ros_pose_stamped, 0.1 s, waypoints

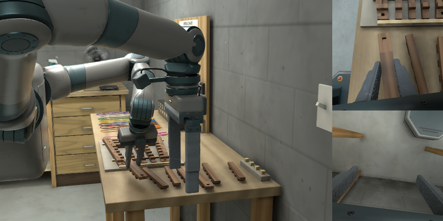R 429 -424 263, 0 0 -100, 0 100 0, 128. L 408 235 75, -7 49 -87, 99 15 0, 29. Base. Camera 234 -1193 550, 20 96 -19, 98 -21 -1
right_pose: {position: {x: 0.4286, y: -0.4241, z: 0.2632}, orientation: {x: 0.000, y: -1.000, z: -0.002, w: 0.001}}
right_gripper: {position: 0.1280}
left_pose: {position: {x: 0.4081, y: 0.2352, z: 0.0752}, orientation: {x: -0.629, y: -0.733, z: -0.170, w: 0.196}}
left_gripper: {position: 0.0287}
base: {forward: 0.0000, left: 0.0000, turn_left: 0.000}

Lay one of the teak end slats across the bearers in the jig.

right_pose: {position: {x: 0.4286, y: -0.4227, z: 0.2635}, orientation: {x: 0.000, y: -1.000, z: -0.001, w: 0.001}}
left_pose: {position: {x: 0.4282, y: 0.3140, z: 0.0920}, orientation: {x: -0.422, y: -0.869, z: -0.113, w: 0.232}}
left_gripper: {position: 0.0001}
base: {forward: 0.0000, left: -0.0003, turn_left: 0.000}
